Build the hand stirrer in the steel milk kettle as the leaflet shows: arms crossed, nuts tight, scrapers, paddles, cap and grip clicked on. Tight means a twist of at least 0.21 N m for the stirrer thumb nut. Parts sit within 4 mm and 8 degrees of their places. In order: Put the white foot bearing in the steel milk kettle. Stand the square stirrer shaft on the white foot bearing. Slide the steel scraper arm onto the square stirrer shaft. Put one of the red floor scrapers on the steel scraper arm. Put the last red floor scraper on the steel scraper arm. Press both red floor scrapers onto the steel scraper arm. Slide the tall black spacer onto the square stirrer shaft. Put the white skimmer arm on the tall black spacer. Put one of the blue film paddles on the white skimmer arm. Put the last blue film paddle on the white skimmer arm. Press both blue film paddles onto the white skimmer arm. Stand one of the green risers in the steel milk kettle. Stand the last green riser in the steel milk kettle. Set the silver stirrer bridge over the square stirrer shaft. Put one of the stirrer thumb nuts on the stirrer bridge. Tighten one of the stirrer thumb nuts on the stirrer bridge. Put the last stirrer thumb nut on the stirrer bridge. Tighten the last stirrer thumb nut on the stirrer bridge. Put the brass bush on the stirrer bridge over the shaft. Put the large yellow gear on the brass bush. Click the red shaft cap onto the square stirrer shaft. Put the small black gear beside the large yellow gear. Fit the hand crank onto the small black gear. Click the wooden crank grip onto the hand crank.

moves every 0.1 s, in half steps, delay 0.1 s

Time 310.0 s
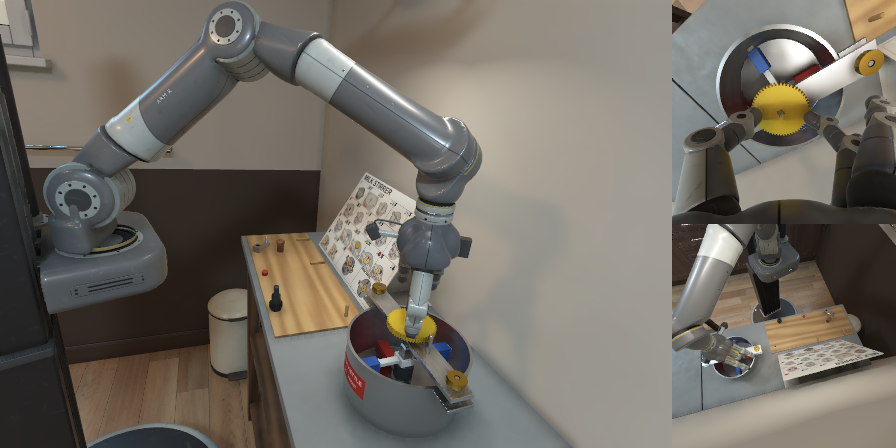C521 R547588383500600501525499597059t500457676i530615664m500539678r470615665e462486420

Ri500509492m500505500
Ri500504497
hold
R500488500
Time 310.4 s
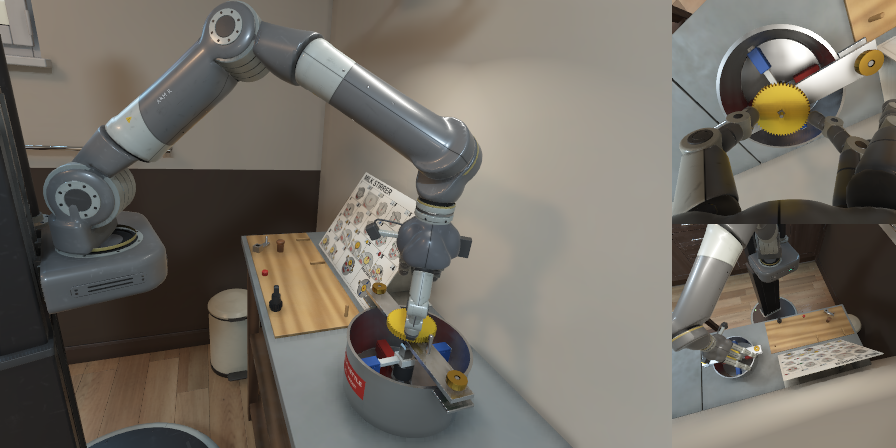C521 R547588383500600501525499597067t500454676i530625657m500544678r470624657e462486420

R498468499
R487456513
R467460536
R447476559500502500500e443458532
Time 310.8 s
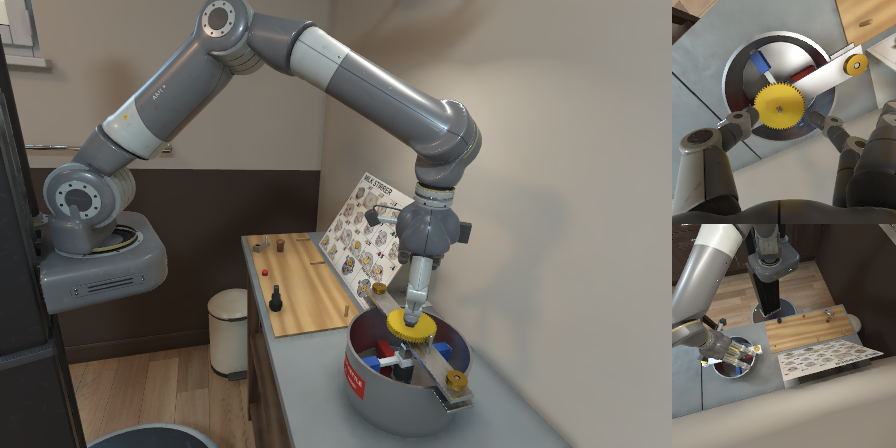C521 R544580386500600501525499597067t500454676i530625657m500544678r470625657e457481422

R430496578500504500500e433456539
R422514586500508500500e429458536
R419524587499510502500
R422530586499510502500
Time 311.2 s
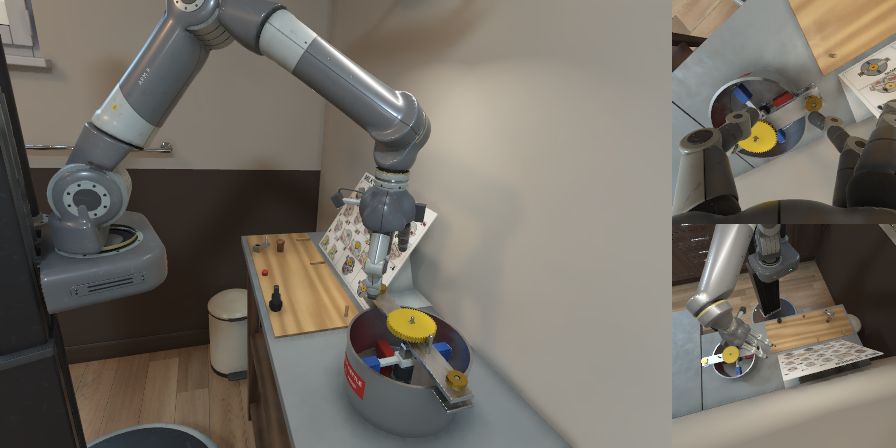C521 R528582405501600501530499595067t500454676i530625657m500544678r470625657e441471430

R422532586499512502500
R422532586499512502500
R422534586499510502500
R422534586500510500500
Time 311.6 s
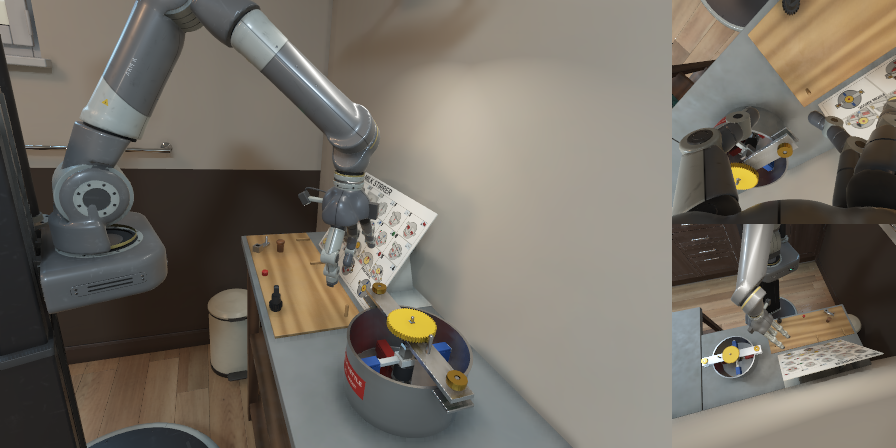C521 R510590424501600500538500592067t500454676i530625657m500544678r470625657e428466433

R422534586502512501500
R420534585501512503500
R422534586499512502500e463494517
R422534586500510500500e464496520
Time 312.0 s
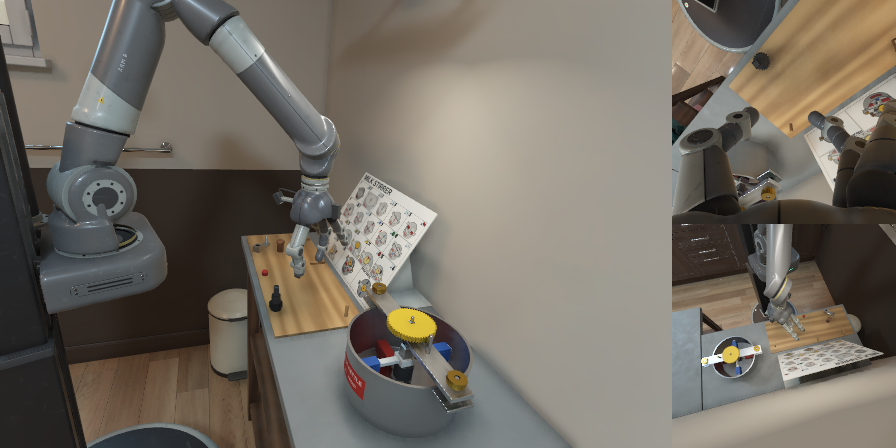C521 R493597443500600500547500588067t500454676i530625657m500544678r470625657e419463435

R422534586500510500500
R422536586502510501500
R422536584502508501500
R425536581502506501500
